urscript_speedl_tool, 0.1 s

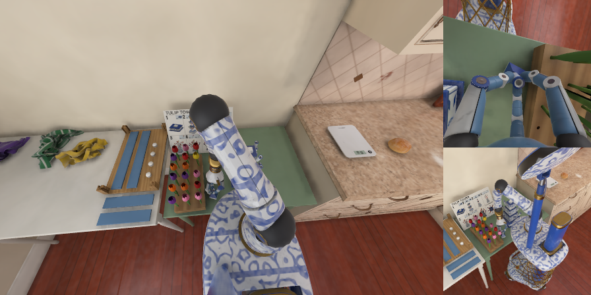R -44 793 263, -9 91 -40, -97 0 22, 13, tips 0 -15 145, 12 8 146, -12 7 145. Base. Camera 866, 0 82 57, 100 0 0

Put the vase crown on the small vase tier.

speedl(in_tool([0.039, 0.000, -0.109, 0.00, 0.00, 0.00]), a=5)
rq_move(255)
set_thumb([0.000, 0.000, 0.000])
set_index([0.000, 0.000, 0.000])
set_middle([0.000, 0.000, 0.000])
set_base([0.000, 0.000, 0.00])
